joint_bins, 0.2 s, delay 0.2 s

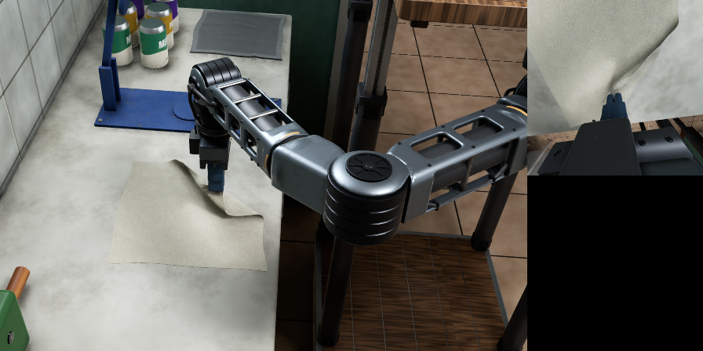R joints 47 91 93 101 90 87 122, 275 -547 67, 0 0 -100, -100 -2 0, 2. Torso joints 248. Camera 1172 -440 878, -75 -2 -66, -6 100 4

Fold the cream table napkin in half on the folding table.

116 128 129 130 129 127 138 0 128
